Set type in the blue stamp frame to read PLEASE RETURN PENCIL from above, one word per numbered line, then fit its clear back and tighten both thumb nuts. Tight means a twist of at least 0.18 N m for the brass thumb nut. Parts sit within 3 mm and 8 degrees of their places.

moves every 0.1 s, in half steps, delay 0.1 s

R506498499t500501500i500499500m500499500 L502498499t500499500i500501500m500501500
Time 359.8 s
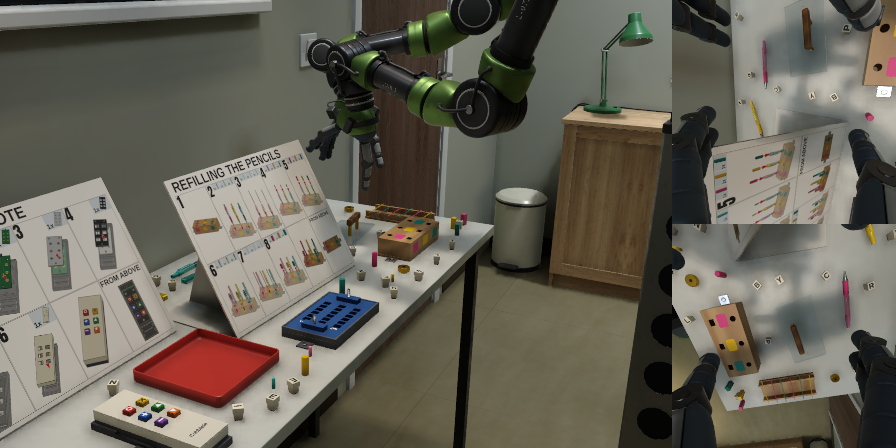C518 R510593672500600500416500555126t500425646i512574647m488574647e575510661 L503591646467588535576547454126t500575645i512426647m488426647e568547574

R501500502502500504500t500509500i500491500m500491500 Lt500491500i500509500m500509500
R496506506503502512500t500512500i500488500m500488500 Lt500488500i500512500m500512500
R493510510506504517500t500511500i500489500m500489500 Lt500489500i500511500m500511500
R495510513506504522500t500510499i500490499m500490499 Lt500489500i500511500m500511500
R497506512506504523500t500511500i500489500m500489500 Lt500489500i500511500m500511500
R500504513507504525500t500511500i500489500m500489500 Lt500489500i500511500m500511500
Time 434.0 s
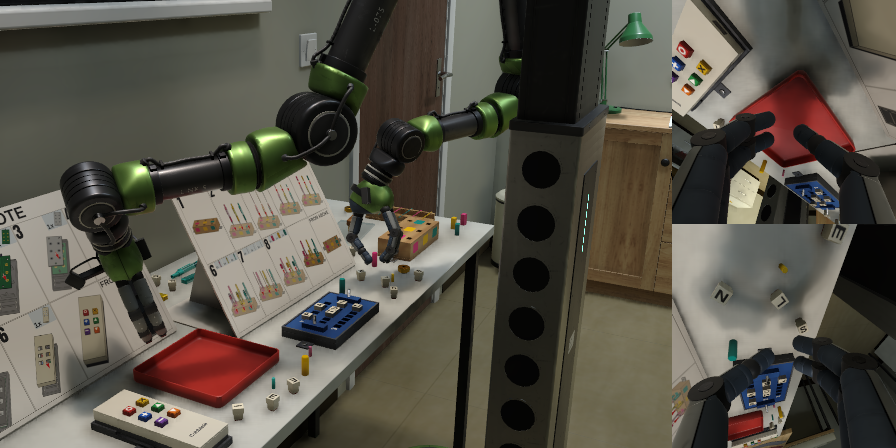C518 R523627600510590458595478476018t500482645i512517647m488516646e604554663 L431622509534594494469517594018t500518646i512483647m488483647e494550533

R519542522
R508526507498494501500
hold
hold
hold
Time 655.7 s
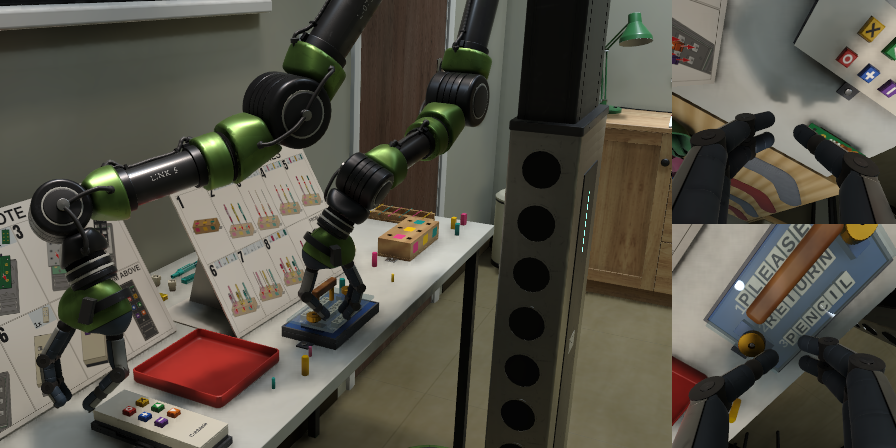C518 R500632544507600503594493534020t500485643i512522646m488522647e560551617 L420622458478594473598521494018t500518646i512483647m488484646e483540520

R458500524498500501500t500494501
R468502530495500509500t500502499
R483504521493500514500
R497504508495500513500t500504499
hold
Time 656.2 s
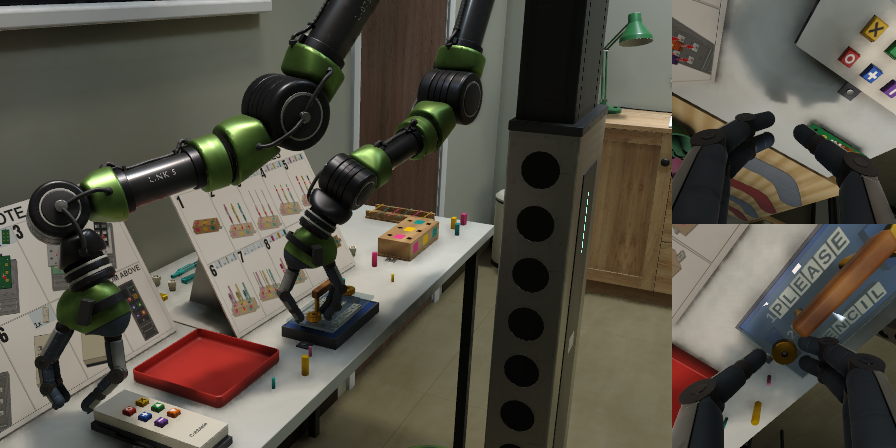C518 R492632546503600501594496535030t500475646i512522646m488522647e557550617 L419622458479594473598521494018t500518646i512483647m488484646e484541520

hold
hold
hold
hold
R503498503500504500500t500505500i500496500m500495500
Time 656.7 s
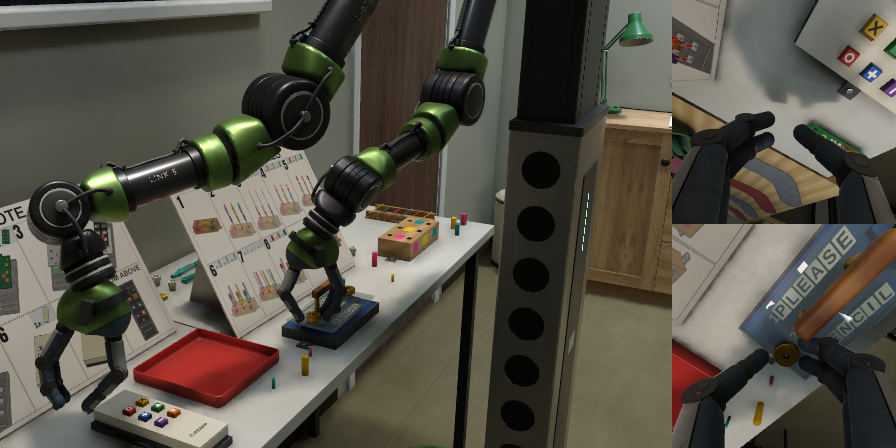C518 R491633546500600500594500535028t500476645i512522646m488522647e558551618 L419622458479594473598521494018t500518646i512483647m488484646e484540520

R503498501500510500500
R503498501500522500500t500505500m500495500
R500500500500536500500t500505500i500496500m500495500
R501498502501544502500t500505500i500496501m500499500
R501498502501548502500t500499500
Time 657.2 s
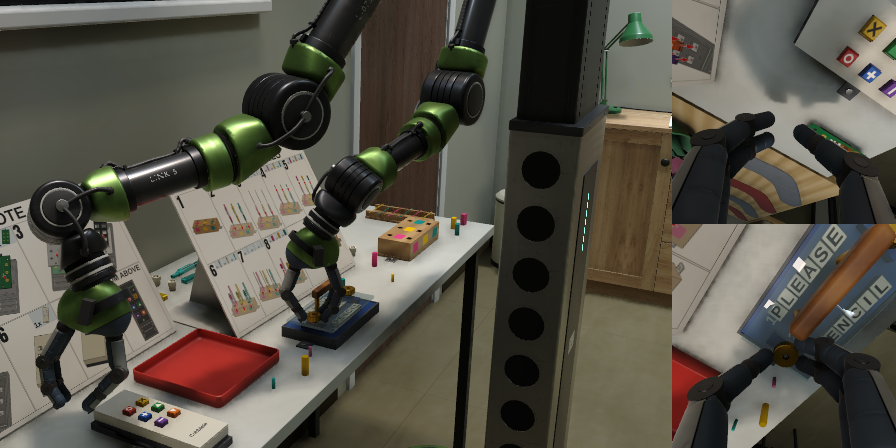C518 R492633546500600500597500525020t500481646i512518646m488518647e558550617 L420622458479594473598521494018t500518646i512483647m488484646e484540520

R503498501501548502500t500509496i500493497m500490496
R503498501500548500500t500519491i500486494m500482493
R503498501500548500500t500522489i500486493m500480492
R503498501500548500500t500519491i500488495m500483493
R502496499500548500500t500521490i500486494m500481492
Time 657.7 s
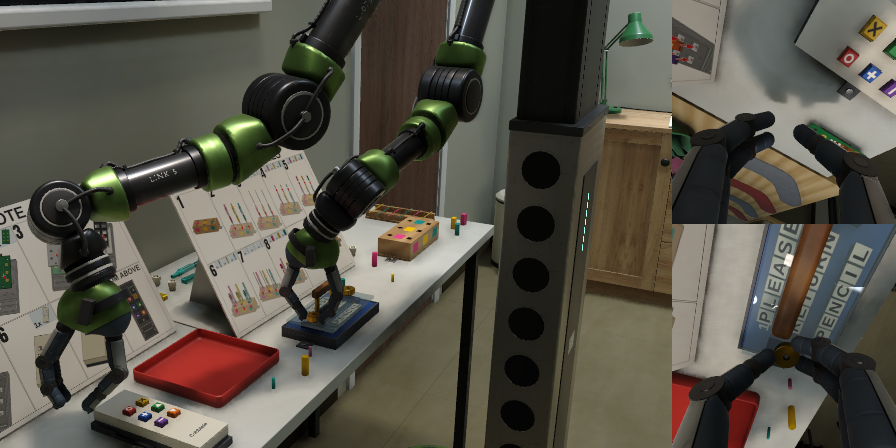C518 R492633547500600500600500491015t500484645i512515646m488517647e556547612 L419622458479594473598521494018t500518646i512483647m488484646e484541520

R502496499501548502500t500523489i500485494m500478491
R502496499501548502500t500525487i500483492m500475489
R501496497501548502500i500484493
R501496497500540500500
R501496497500530500500
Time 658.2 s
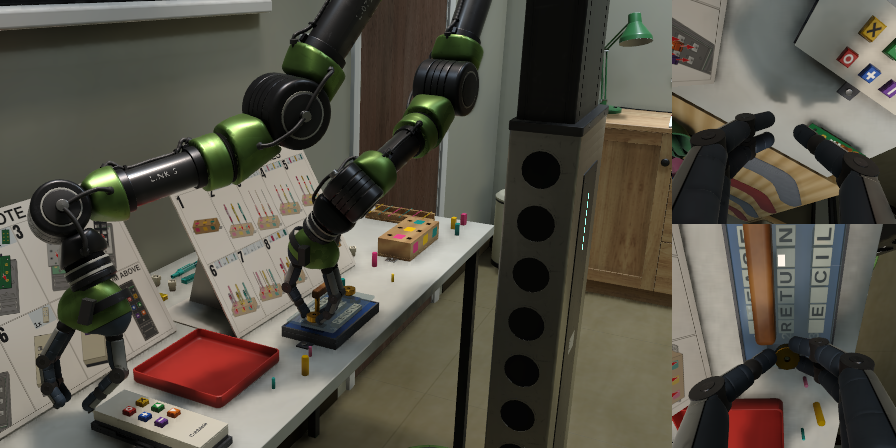C518 R492633547500600500591500458014t500484644i512513645m488518647e553543605 L420622458478594473598521494018t500518646i512483647m488484646e484540520

R503498501500492500500
hold
hold
hold
hold
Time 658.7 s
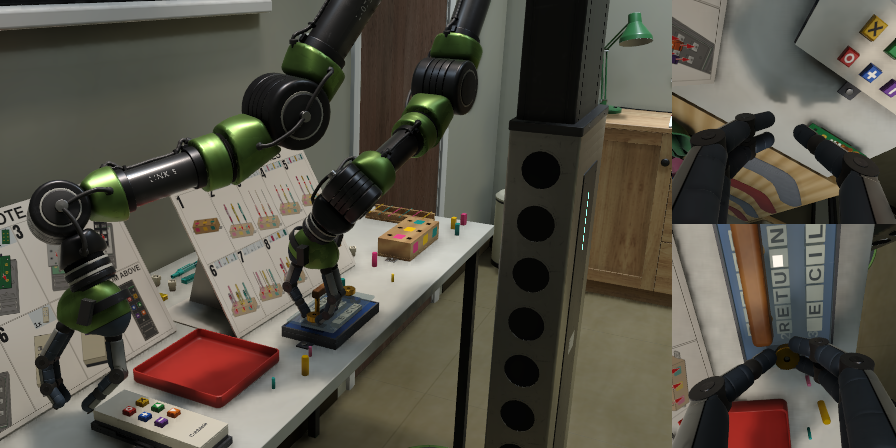C518 R492633547500600500590500456014t500485644i512513645m488518647e552543605 L419622458479594473598521494018t500518646i512483647m488484646e484540520

R503498501500506500500
R503498501501512502500
R503498501501516502500
R503498501501518502500
R502498499500518500500
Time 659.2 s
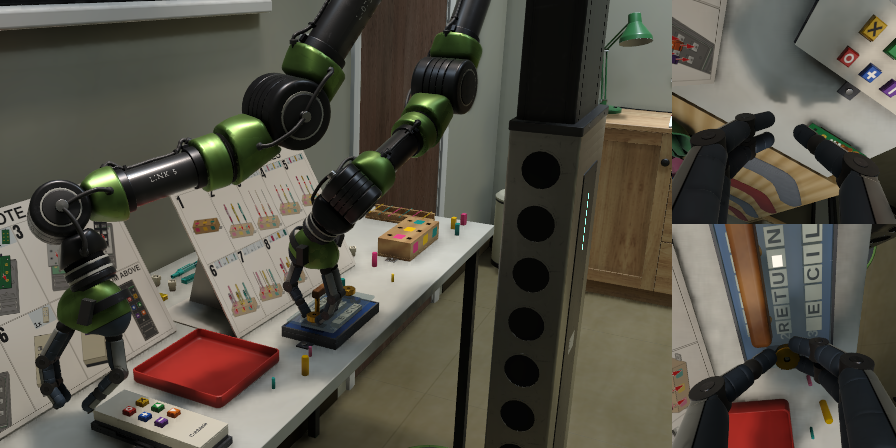C518 R492633547500600500588500452014t500485644i512513645m488518647e552542604 L419622458479594473598521494018t500518646i512483647m488484646e484541520

R502498499500518500500
R503498501500500500500
hold
hold
Rt500524488i500486494m500474488
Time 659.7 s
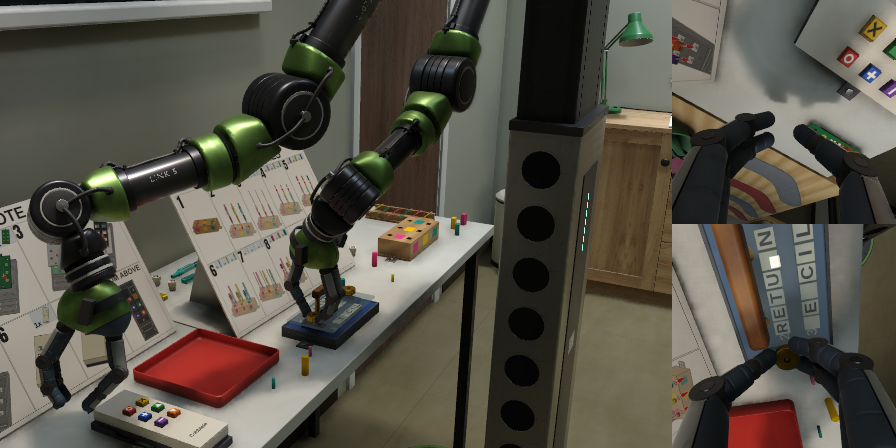C518 R492633547500600500585500447014t500485644i512513645m488518647e551542603 L419622458479594473598521494018t500518646i512483647m488484646e484540520

hold
Rt500521491i500488495m500477491
Rt500509497i500495498m500490497
Rt500499500i500501500m500501500
Rt500498500i500502500m500502500
Rt500497500i500503500m500503500
Rm500503500
Ri500502500
hold
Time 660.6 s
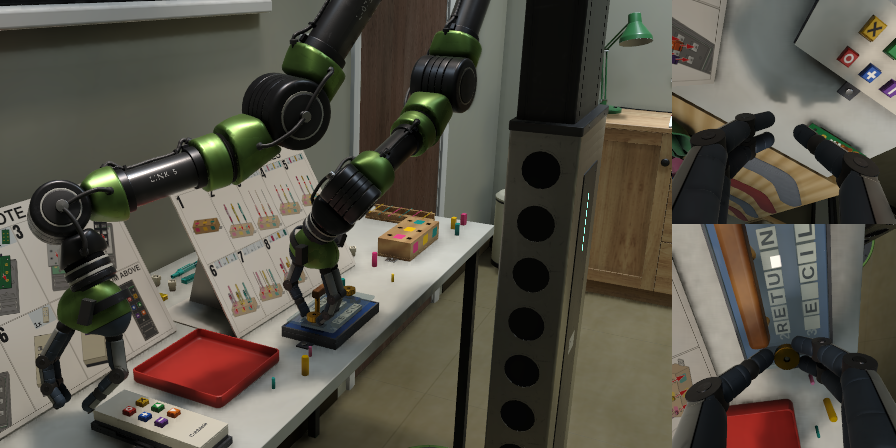C518 R492633547500600500585500448021t500481644i512516646m488521647e551542603 L419622458479594473598521494018t500518646i512483647m488484646e484541520

hold
R503484503i500500499m500501500
R503466503
R506432508
R512402516t500499500i500502501m500499500
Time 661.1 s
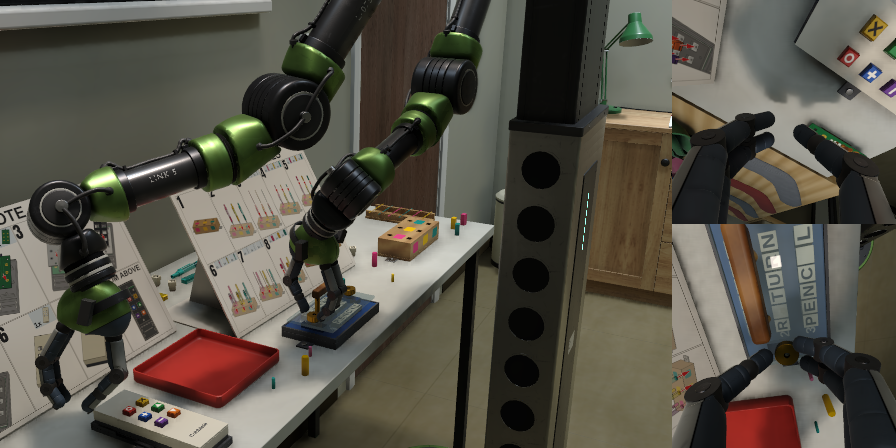C518 R492630547500600500585500448022t500480645i512517645m488523647e552543605 L419622458479594473598521494018t500518646i512483647m488484646e484541520

R532400545t500498500i500503501
R551418576t500497501i500504502
R567448601i500503501
R570468609
R561482593
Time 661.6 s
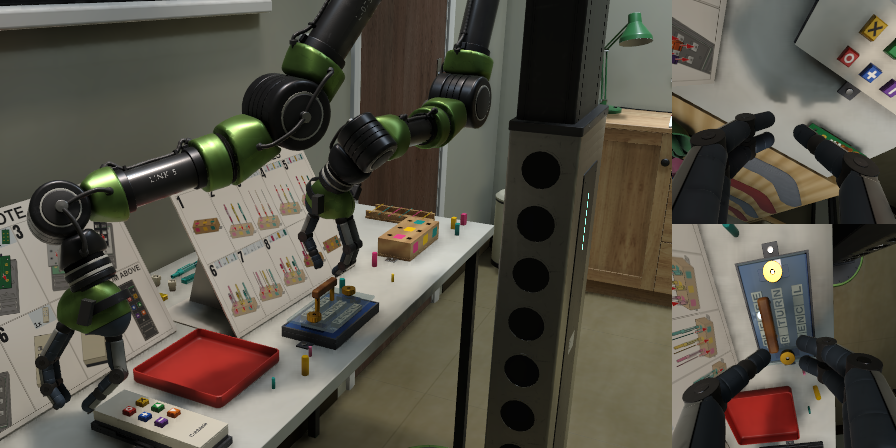C518 R500613559500600500585500448026t500478645i512521646m488522647e562552620 L419622458479594473598521494018t500518646i512483647m488484646e484541520

R545490569i500501500
R527494538
R513498518
hold
R503500503
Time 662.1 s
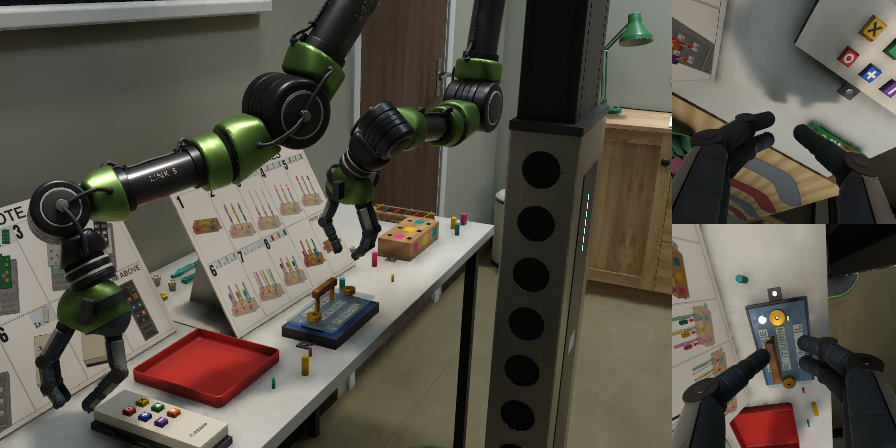C518 R507612570500600500585500448027t500478645i512522647m488522647e571557632 L419622458479594473598521494018t500518646i512483647m488484646e483540520

hold
hold
hold
hold
hold
hold
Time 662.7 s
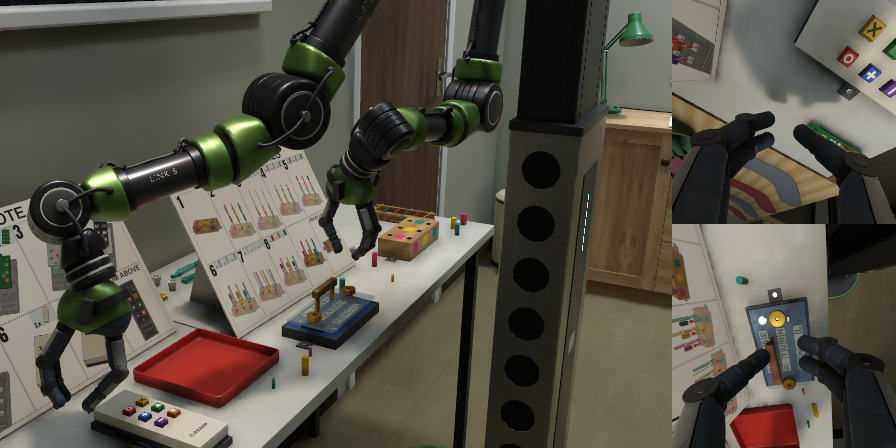C518 R507612570500600500585500448027t500478645i512522647m488522647e571557633 L420622458479594473598521494018t500518646i512483647m488484646e484540520

hold
hold
hold
hold
hold
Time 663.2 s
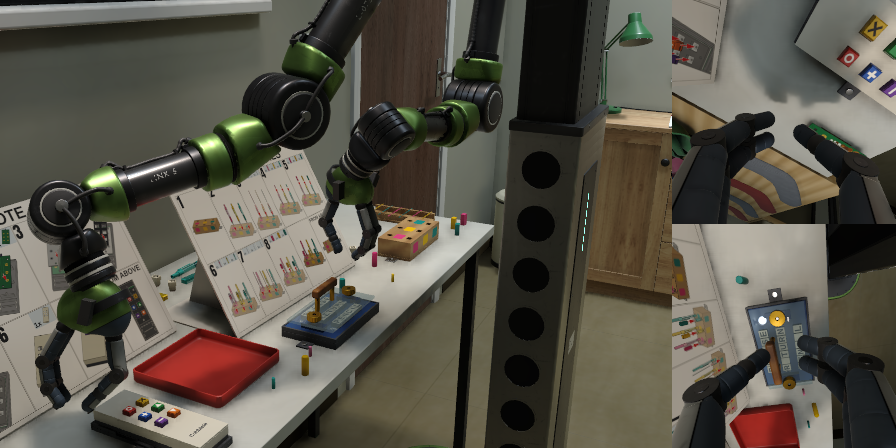C518 R507612570500600500585500448027t500478645i512522647m488522647e571557633 L419622458479594473598521494018t500518646i512483647m488484646e484540520

done
